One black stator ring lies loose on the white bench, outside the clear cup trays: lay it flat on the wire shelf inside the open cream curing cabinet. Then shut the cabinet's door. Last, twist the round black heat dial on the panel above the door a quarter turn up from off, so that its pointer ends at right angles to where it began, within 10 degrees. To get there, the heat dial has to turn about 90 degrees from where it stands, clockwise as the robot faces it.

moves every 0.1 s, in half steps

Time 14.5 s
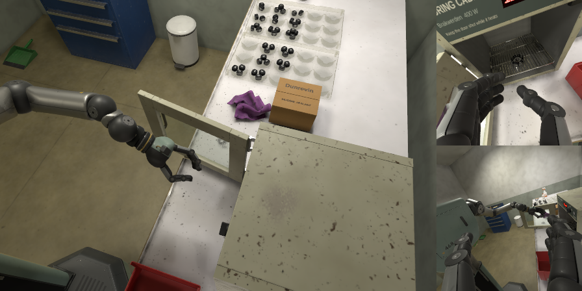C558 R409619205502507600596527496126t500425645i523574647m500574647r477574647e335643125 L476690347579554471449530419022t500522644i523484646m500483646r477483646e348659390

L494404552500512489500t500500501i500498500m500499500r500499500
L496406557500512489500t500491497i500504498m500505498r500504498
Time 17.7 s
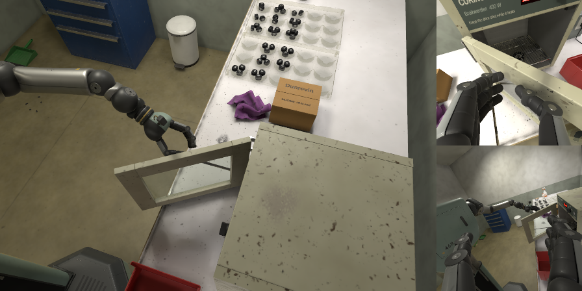C558 R409619205502507600596527496126t500425645i523574647m500574647r477574647e335643125 L470691362575553460443520420020t500519644i523482647m500482646r477482647e341647396

L485500417491498500500
L494498416491500500500
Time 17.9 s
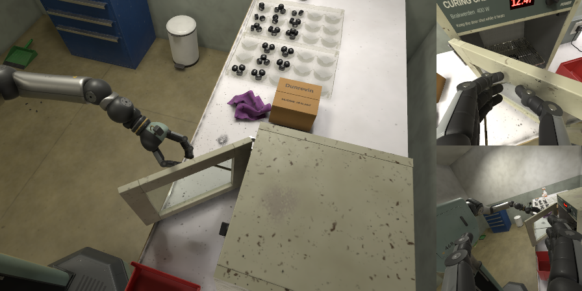C558 R409619205502507600596527496126t500425645i523574647m500574647r477574647e335643125 L469691352575552459444517419020t500519644i523482647m500482646r477482647e340649395

L500498417491500500500e518514495
L506498417491498500500e524510495
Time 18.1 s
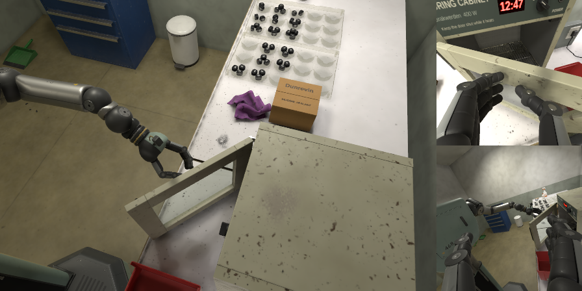C558 R409619205502507600596527496126t500425645i523574647m500574647r477574647e335643125 L470691343575550457444514418020t500520644i523482647m500482646r477482647e342651394

L511498422492498499500e533510495
L515496428492500499500
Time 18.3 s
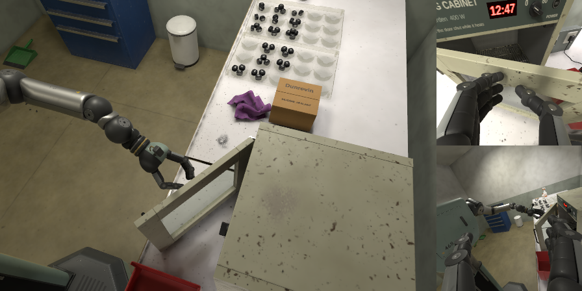C558 R409619205502507600596527496126t500425645i523574647m500574647r477574647e335643125 L472691335575549456445512418020t500520644i523482647m500482646r477482647e345652393

L516498435493500501500
L519498443494498499500
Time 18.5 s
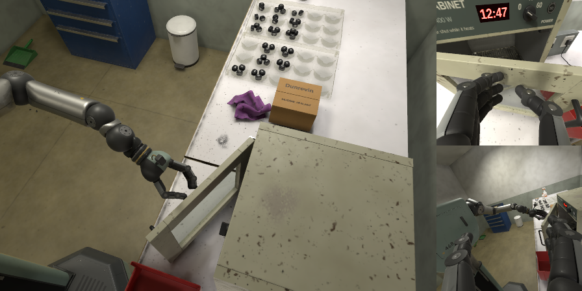C558 R409619205502507600596527496126t500425645i523574647m500574647r477574647e335643125 L474691328575548455445509417020t500520644i523482647m500482646r477482647e350653393

L520498445494498499500
L520498450496500500500
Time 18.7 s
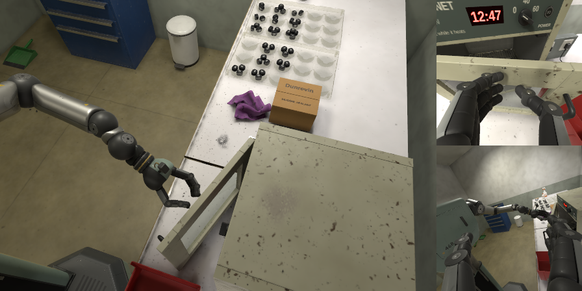C558 R409619205502507600596527496126t500425645i523574647m500574647r477574647e335643125 L477691322576547455445508417020t500520644i523482647m500482646r477482647e354655392

L521498457496500500500
L522498461496500500500e539508487
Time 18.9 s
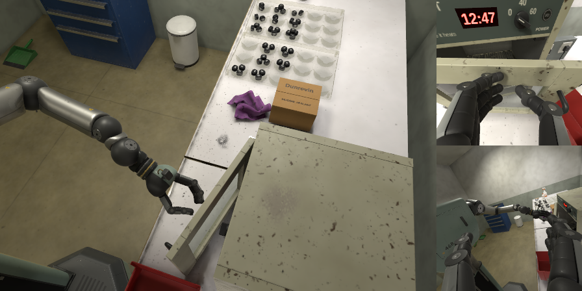C558 R409619205502507600596527496126t500425645i523574647m500574647r477574647e335643125 L479691317576546454445506416020t500520644i523482647m500482646r477482647e358656390

L521498463496500500500e537510486
L522498466496500500500
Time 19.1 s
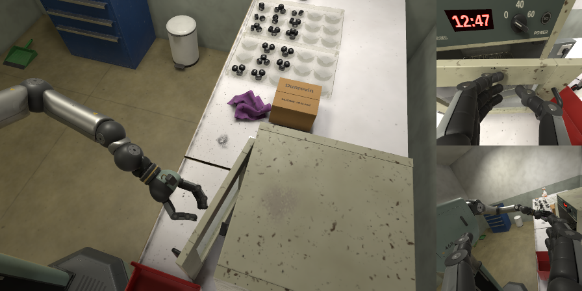C558 R409619205502507600596527496126t500425645i523574647m500574647r477574647e335643125 L482691313576546453445505416020t500520644i523482647m500482646r477482647e362657389

L521498468496500500500
L522496470
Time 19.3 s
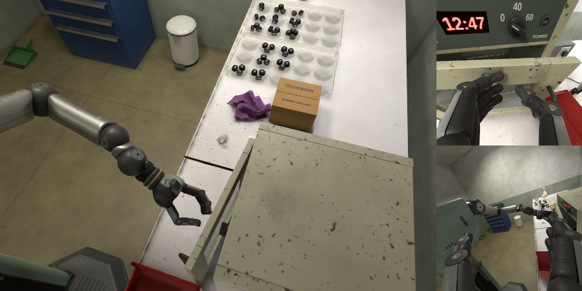C558 R409619205502507600596527496126t500425645i523574647m500574647r477574647e335643125 L485691310576545453445503416020t500520644i523482647m500482646r477482647e365659387

L523498473497498501500
L523498473496498500500
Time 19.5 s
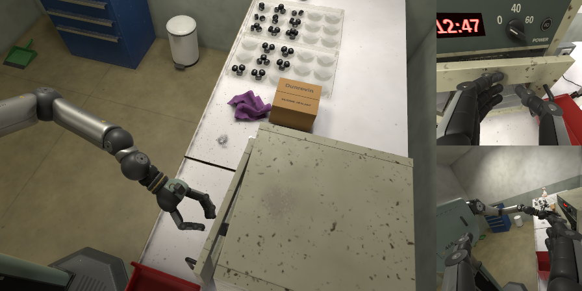C558 R409619205502507600596527496126t500425645i523574647m500574647r477574647e335643125 L488691307576545453446502416020t500520644i523482647m500482646r477482647e368661384

L522498475
L520498476498500499500
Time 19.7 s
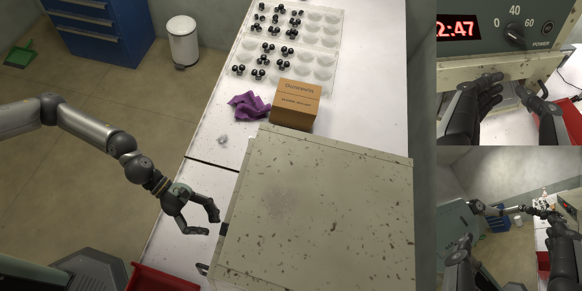C558 R409619205502507600596527496126t500425645i523574647m500574647r477574647e335643125 L490691304576544452446501416020t500520644i523482647m500482646r477482647e371663382

L518498480497500501500
L513498486
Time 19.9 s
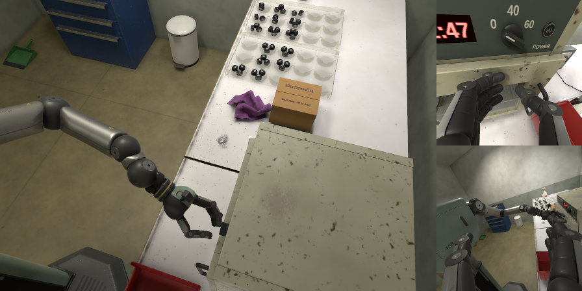C558 R409619205502507600596527496126t500425645i523574647m500574647r477574647e335643125 L492691302576545452446500416020t500520644i523484645m500482646r477482647e373665379

L506496492498500499500
Li500496502
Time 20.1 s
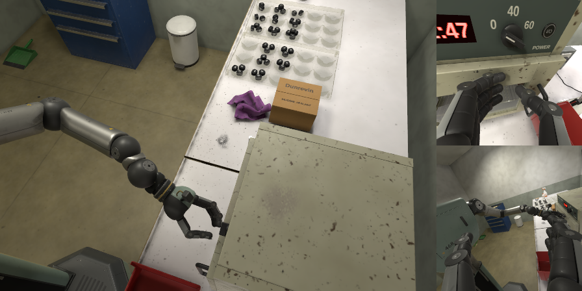C558 R409619205502507600596527496126t500425645i523574647m500574647r477574647e335643125 L492691302576544452447500415020t500520644i523485645m500482646r477482647e374666379

L504496495
Li500495503
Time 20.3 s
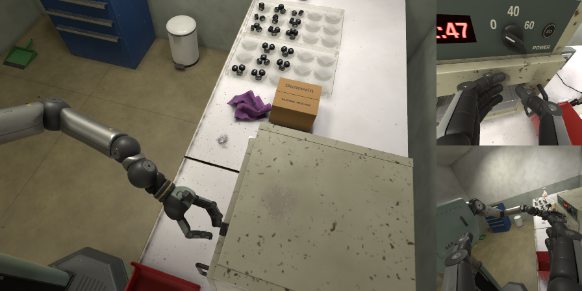C558 R409619205502507600596527496126t500425645i523574647m500574647r477574647e335643125 L492691302576544452447500415020t500520644i523485645m500482646r477482647e374666379

L502496496503502497500i500494503
L497494497510502493500
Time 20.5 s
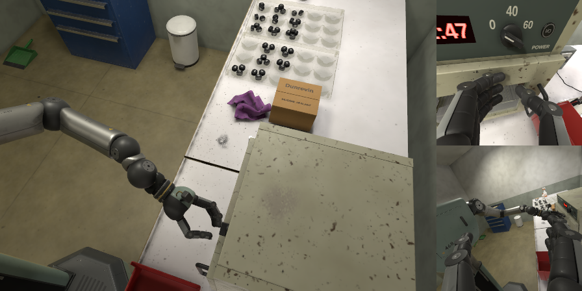C558 R409619205502507600596527496126t500425645i523574647m500574647r477574647e335643125 L492691302576544452446502416020t500520644i523484645m500482646r477482647e373666379

L489490500521504487500i500493503
L476486505537508477500i500494503e489474524
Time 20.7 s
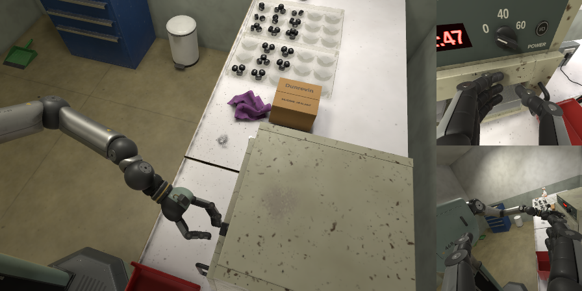C558 R409619205502507600596527496126t500425645i523574647m500574647r477574647e335643125 L491690302578543455445514417020t500520644i523480647m500482646r477482647e373665380

L464484508550510467500i500495502e482468531
L458482510558512463500i500501500
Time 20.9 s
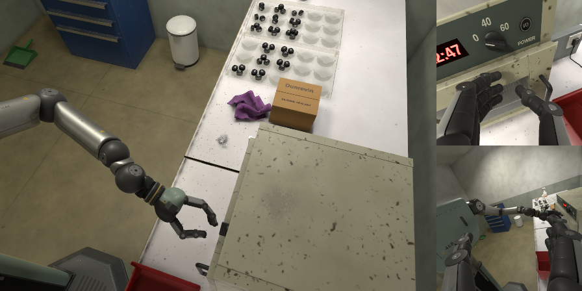C558 R409620205502507600596527496126t500425645i523574647m500574647r477574647e335643125 L487689303582541461445537425020t500520644i523478648m500482646r477482647e371661383

L463480510561512461500i500503498
R496498500 L475478506562512460500i500504498
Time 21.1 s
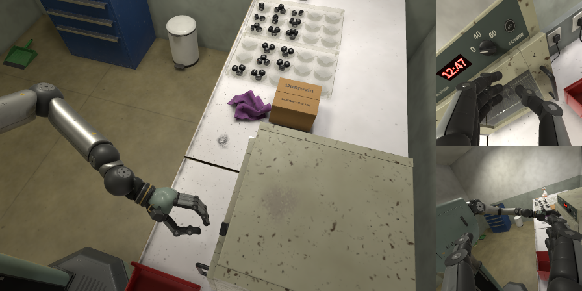C558 R409619205502507600596527496126t500425645i523574647m500574647r477574647e335643125 L483686304586538466449561439020t500520645i523480647m500482646r477482647e368658386

L488476503563512458500
L496476500563510458500
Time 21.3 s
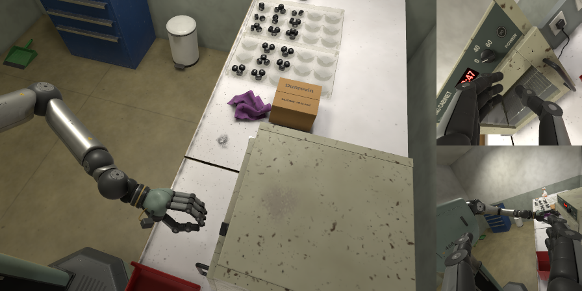C558 R409619205502507600596527496126t500425645i523574647m500574647r477574647e335643125 L483684305590531471458581458020t500520645i523481647m500482646r477482647e367658387

L501474498562510460500e504512491
L503472499564512459500e508508492
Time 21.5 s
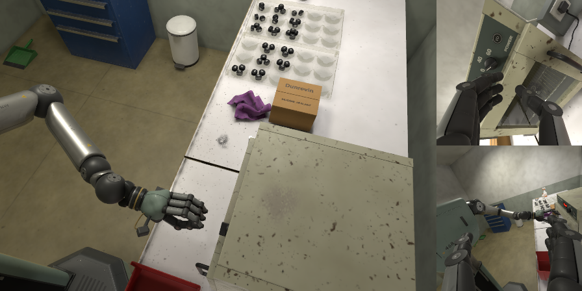C558 R409619205502507600596527496126t500425645i523574647m500574647r477574647e335643125 L483681304593524474470593480020t500520645i523481647m500482646r477482647e367659386

L502472501564512459500e506508492
L502474501563512458500
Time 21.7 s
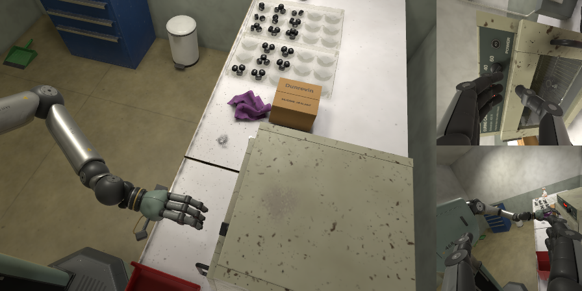C558 R409619205502507600596527496126t500425645i523574647m500574647r477574647e335643125 L484678305595516474485599505020t500520645i523481647m500482646r477482647e368660385

L502474501562512460500
L502476501558510463500
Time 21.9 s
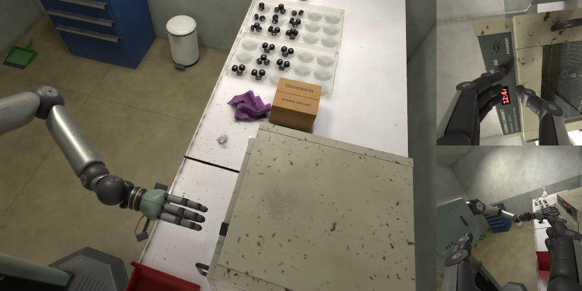C558 R409619205502507600596527496126t500425645i523574647m500574647r477574647e335643125 L484675305596508473500596527020t500520645i523481647m500482646r477482647e368660385

L502478501549508469500
R497498501 L500484500534506478500
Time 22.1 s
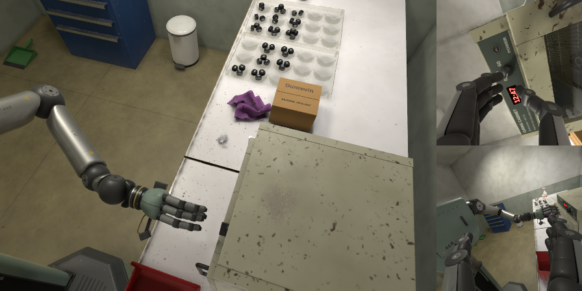C558 R409619205502507600596527496126t500425645i523574647m500574647r477574647e335643125 L485673305596502471511590543020t500520645i523481647m500482646r477482647e369659385

L498490499519504487500
hold
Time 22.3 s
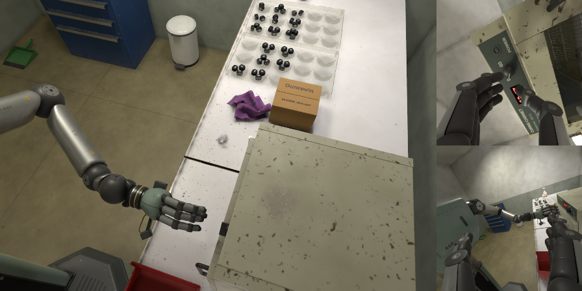C558 R409619205502507600596527496126t500425645i523574647m500574647r477574647e335643125 L485672305595500470515587548020t500520645i523481647m500482646r477482647e369659385

hold
hold
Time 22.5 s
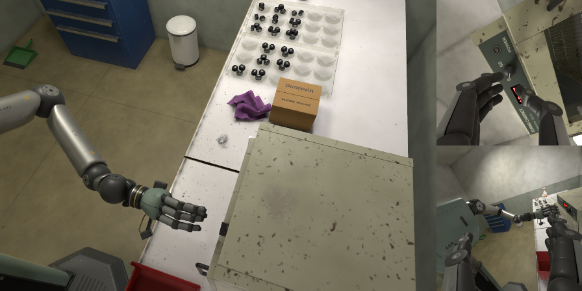C558 R409619205502507600596527496126t500425645i523574647m500574647r477574647e335643125 L485672305595500470515587548020t500520645i523481647m500482646r477482647e369659385

L505498498500500500500
L516496494
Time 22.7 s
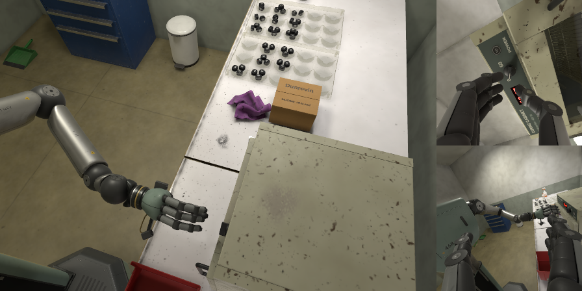C558 R409619205502507600596527496126t500425645i523574647m500574647r477574647e335643125 L486672304595500470515587548020t500520645i523481647m500482646r477482647e369659385

L531494490503500499500
L541494486
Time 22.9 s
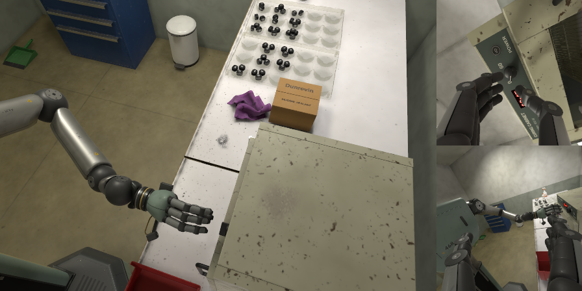C558 R409619205502507600596527496126t500425645i523574647m500574647r477574647e335643125 L490672303595500470515586549020t500520645i523481647m500482646r477482647e371661383

L539496487
L531496490
